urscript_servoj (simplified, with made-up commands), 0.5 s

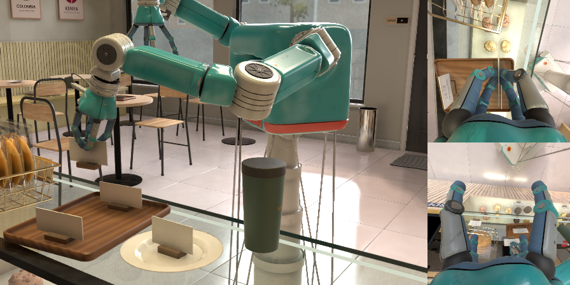R joints 116 24 -74 73 114 -97 -14, 418 32 1177, 0 0 -100, 0 100 0, 126, tips 0 -73 123, 72 0 123, 0 72 123, -72 0 123. L joints 58 54 -34 76 -103 86 -62, 598 335 1000, 28 -25 -93, 1 -97 26, 1, tips 0 7 123, 8 0 123, 0 -7 123, -7 0 123. Torso joints 464. Camera 607 1411 1242, -25 -94 -22, -97 26 1
right: servoj([2.0180, 0.4108, -1.2844, 1.2790, 1.9946, -1.6994, -0.2381])
right: rq_move(0)
right: set_thumb([0.000, -0.073, 0.123])
right: set_index([0.072, 0.000, 0.123])
right: set_middle([0.000, 0.072, 0.123])
right: set_ring([-0.072, 0.000, 0.123])
left: servoj([1.0126, 0.9384, -0.5909, 1.3268, -1.8017, 1.4997, -1.0841])
left: rq_move(252)
left: set_thumb([0.000, 0.007, 0.123])
left: set_index([0.008, 0.000, 0.123])
left: set_middle([0.000, -0.007, 0.123])
left: set_ring([-0.007, 0.000, 0.123])
set_torso([0.464])

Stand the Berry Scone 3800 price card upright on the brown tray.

left: servoj([0.9061, 1.0270, -0.5461, 1.1574, -1.7419, 1.4292, -1.3452])
left: rq_move(255)
left: set_thumb([0.000, -0.001, 0.118])
left: set_index([-0.004, 0.000, 0.116])
left: set_middle([0.000, 0.004, 0.116])
left: set_ring([0.004, 0.000, 0.116])
